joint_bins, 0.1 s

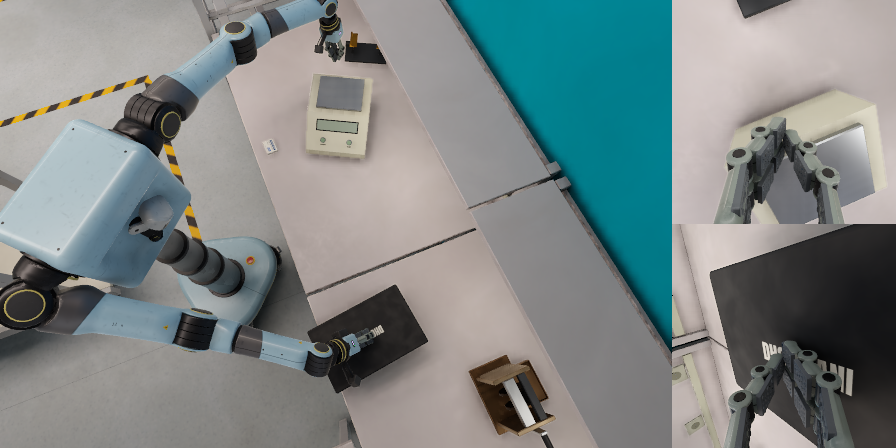R joints 53 -12 33 -156 53 42, 726 1 930, 48 51 -72, -50 -52 -70, 0. L joints 5 78 31 87 -74 26, 239 874 988, 17 7 -98, 98 -9 17, 0. Torso joints 524. Camera 649 -56 2103, -13 28 -95, 92 40 -1

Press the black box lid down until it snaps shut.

123 127 142 124 136 132 1 121 130 130 135 130 129 0 128
